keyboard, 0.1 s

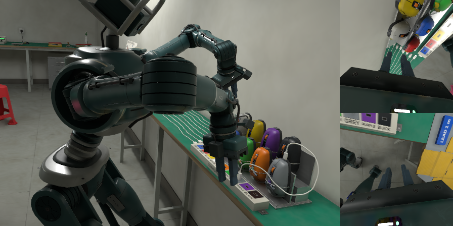R 182 386 724, 20 98 -6, 65 -18 -74, 28. L 255 258 1143, 30 86 41, -78 47 -42, 26. Base. Camera 1307, 2 28 96, 100 -7 0

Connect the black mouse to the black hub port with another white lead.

B -1 3 0.5
